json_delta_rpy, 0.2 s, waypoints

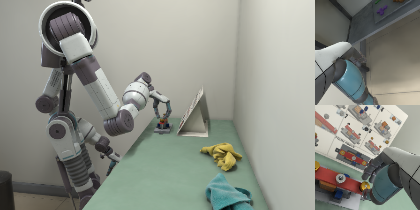R 495 148 889, 1 -1 -100, 88 -47 1, 21, tips 16 38 152, 35 77 154, 10 81 154. L 217 304 445, -6 16 -99, -100 -1 6, 119, tips 22 14 152, 30 -130 154, 6 -130 154. Camera 182 -1447 1281, 17 97 -20, 98 -18 0

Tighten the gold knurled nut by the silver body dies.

{"right": {"position": {"x": 9.9, "y": 23.7, "z": 23.0}, "rotation": {"roll": -0.1, "pitch": 0.3, "yaw": 18.9}, "grip": 0.29, "thumb": {"thumb_x": 2.5, "thumb_y": -8.7, "thumb_z": 0.0}, "index": {"index_x": -0.4, "index_y": 8.2, "index_z": 0.0}, "middle": {"middle_x": -0.5, "middle_y": 7.6, "middle_z": 0.0}}, "left": {"position": {"x": -0.1, "y": -0.1, "z": 0.0}, "thumb": {"thumb_x": 0.0, "thumb_y": -0.1, "thumb_z": 0.0}}}
